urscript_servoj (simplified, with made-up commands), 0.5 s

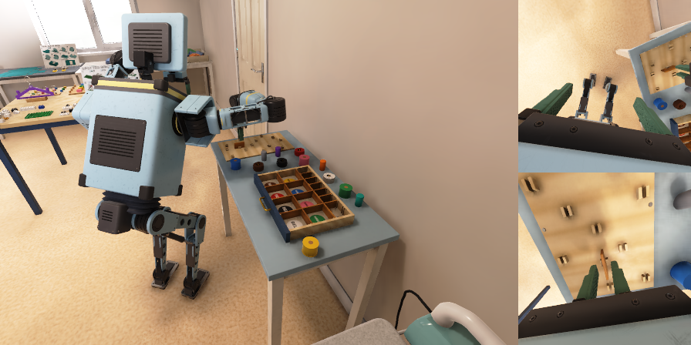R joints -47 116 75 124 90 -83 111, 431 -294 66, 0 -1 -100, -79 -62 0, 24. L joints 152 17 -81 106 122 -98 94, 366 16 303, 0 0 -100, 0 -100 0, 110. Torso joints 324. Base. Camera -846 -826 720, 80 27 -54, 31 -95 -2
right: servoj([-0.8163, 2.0247, 1.3055, 2.1613, 1.5778, -1.4507, 1.9403])
right: rq_move(199)
left: servoj([2.6484, 0.2899, -1.4089, 1.8487, 2.1297, -1.7110, 1.6402])
left: rq_move(0)
set_torso([0.324])
set_base([0.000, 0.000, 0.0000])

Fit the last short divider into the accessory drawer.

right: servoj([-0.8289, 2.0310, 1.2937, 2.1671, 1.5581, -1.4297, 1.9580])
